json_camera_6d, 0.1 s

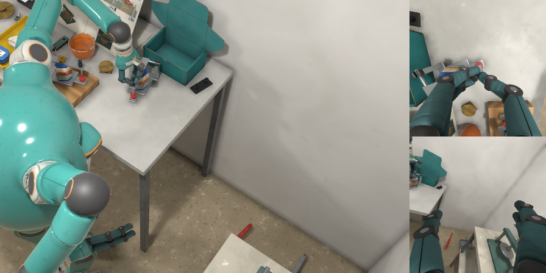R -240 220 1378, 71 -47 51, 67 24 -71, 126, tips 0 -75 146, 12 74 147, -12 74 147. L -264 -206 1934, 7 58 81, -67 63 -39, 0, tips 0 9 144, 12 -4 146, -12 -11 146. Base. Camera 1629, 10 -56 -83
{"right": {"position": [-0.240, 0.220, 1.378], "rotation": [-0.215, -0.848, -0.485, 0.666, 0.237, -0.708], "gripper": 0.126, "thumb": [0.000, -0.075, 0.146], "index": [0.012, 0.074, 0.147], "middle": [-0.012, 0.074, 0.147]}, "left": {"position": [-0.264, -0.206, 1.934], "rotation": [0.738, 0.517, -0.433, -0.671, 0.628, -0.395], "gripper": 0.000, "thumb": [0.000, 0.009, 0.144], "index": [0.012, -0.004, 0.146], "middle": [-0.012, -0.011, 0.146]}, "base": [0.000, 0.000, 0.000]}

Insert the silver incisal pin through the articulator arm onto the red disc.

{"right": {"position": [-0.239, 0.219, 1.378], "rotation": [-0.215, -0.848, -0.485, 0.666, 0.237, -0.708], "gripper": 0.126, "thumb": [0.000, -0.075, 0.146], "index": [0.012, 0.074, 0.147], "middle": [-0.012, 0.074, 0.147]}, "left": {"position": [-0.264, -0.206, 1.934], "rotation": [0.739, 0.518, -0.430, -0.670, 0.627, -0.397], "gripper": 0.003, "thumb": [0.000, 0.012, 0.144], "index": [0.012, -0.007, 0.146], "middle": [-0.012, -0.013, 0.146]}, "base": [0.000, 0.000, 0.000]}
